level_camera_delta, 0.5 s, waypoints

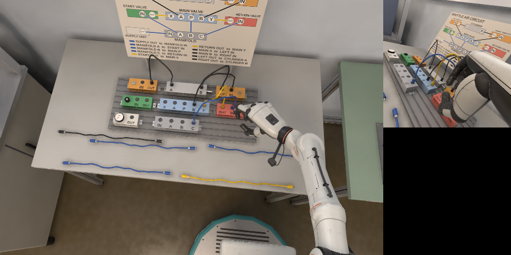R 186 1057 389, -45 86 25, -47 -46 75, 8, tips 24 46 154, 25 88 157, 9 62 105, -14 57 94, -30 55 85. Base. Camera 1230, 0 95 32, 100 0 0

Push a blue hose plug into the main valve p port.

R474557464463546516499t500500500i500500500m500500500r500500500l500500500 B500500500
